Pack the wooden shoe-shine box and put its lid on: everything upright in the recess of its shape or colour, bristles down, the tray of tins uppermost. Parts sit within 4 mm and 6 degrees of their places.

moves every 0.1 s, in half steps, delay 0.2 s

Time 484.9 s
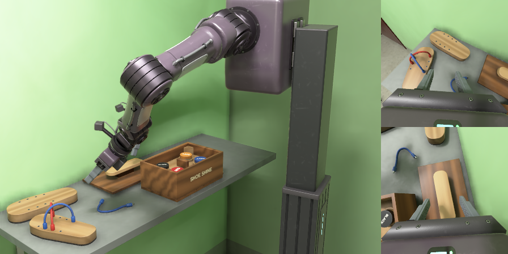C518 R439658658472592473430500571074e519550694 L424647579435574516524500597054e478553498

R500516497501498502500
R504506502
R506502501500500500500
hold
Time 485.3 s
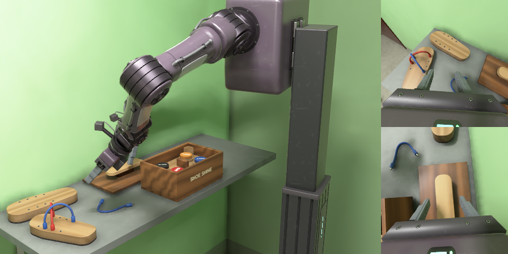C518 R436665654475593471424500565074e515555686 L424647579435574516524500597054e478553498

R503498500
hold
hold
L504498502
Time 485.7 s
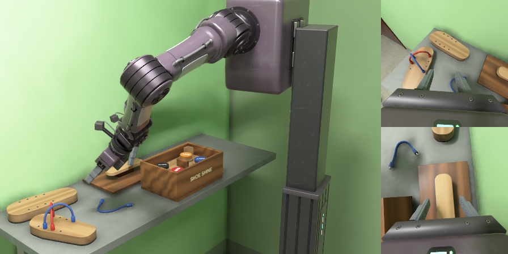C518 R436665654476593471424500565074e515556685 L424647579435574516524500597054e478553498

R505496504 L505498504
L505498504
R504498502
hold
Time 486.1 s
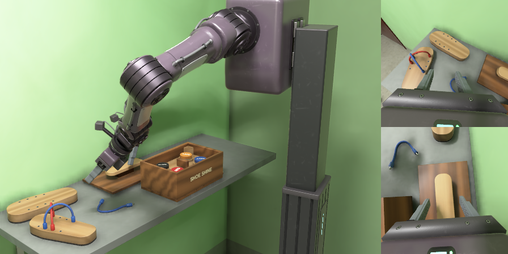C518 R437665655476593471424500565074e515555686 L425647579435574516524500597054e478553498

hold
R504512499
R504526499
R503532500
R501532502500502500464
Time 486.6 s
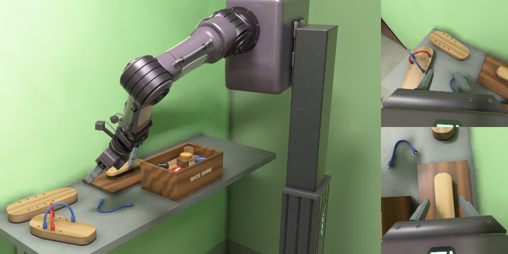C518 R437667655476593471424500565074e515556685 L425647579435574516524500597054e478554498

R504526502
R506516501
R504506502
hold
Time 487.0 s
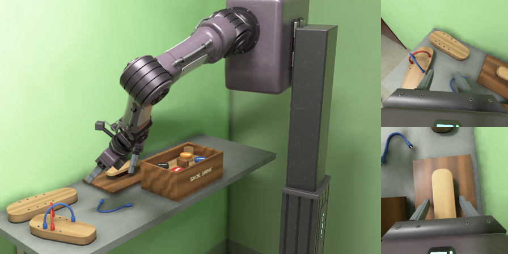C518 R437674655476593471424500565067e515562680 L425647579435574516524500597054e478554498

R503498500
hold
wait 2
R503476500
R506448501
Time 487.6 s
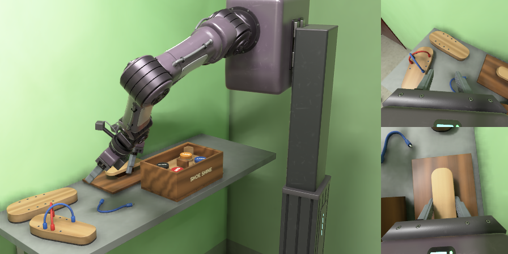C518 R437675655476593471424500565049e515563679 L425647579435574516524500597054e478554498

R506414501
R512392499500504500500
R519382496500512500500
R526388495498520501500
